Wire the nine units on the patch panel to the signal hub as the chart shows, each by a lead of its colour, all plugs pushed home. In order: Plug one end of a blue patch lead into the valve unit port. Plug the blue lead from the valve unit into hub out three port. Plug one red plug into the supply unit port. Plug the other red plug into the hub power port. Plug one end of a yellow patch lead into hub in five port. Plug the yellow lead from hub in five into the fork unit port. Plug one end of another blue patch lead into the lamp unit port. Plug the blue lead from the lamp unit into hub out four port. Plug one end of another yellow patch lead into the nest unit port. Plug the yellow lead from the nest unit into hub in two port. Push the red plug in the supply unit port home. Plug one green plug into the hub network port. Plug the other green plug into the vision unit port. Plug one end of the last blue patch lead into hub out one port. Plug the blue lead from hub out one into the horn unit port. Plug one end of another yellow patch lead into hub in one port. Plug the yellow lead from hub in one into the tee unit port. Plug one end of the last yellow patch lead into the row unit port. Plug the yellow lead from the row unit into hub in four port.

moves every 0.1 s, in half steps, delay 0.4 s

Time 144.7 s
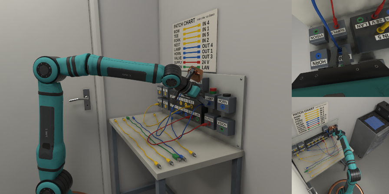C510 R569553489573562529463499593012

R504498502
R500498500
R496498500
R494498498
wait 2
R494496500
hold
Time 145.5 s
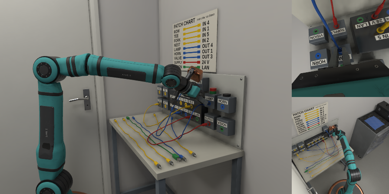C510 R569553489574561529463500593012

hold
R494496500500500500515
R494496500500500500510
hold
hold
R492484498
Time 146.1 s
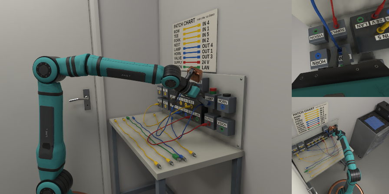C510 R569553489574560530463500593016

R482462495
R463432488500498500500
R443404481500496500500
R423390484500492500500
R410386498500490500500
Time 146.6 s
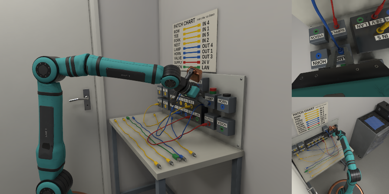C510 R569552489574561530463500593022

R405400527500488500500
R407422567500488498500
R413446602500486498500
R420466626500484498500
R427480639502484498500
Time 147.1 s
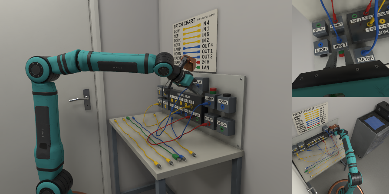C510 R557535486573560532460500592022

R433488645502484500500
R439494647502486500500
R441500647502486500500
R445510647502486498500
R447520648502486498500
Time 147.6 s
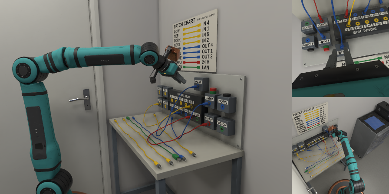C510 R542527506570560539452500588022

R455538644502486498500
R465558640502486498500
R476580629502488498500
R486600615502490500500
R499616598500492500500
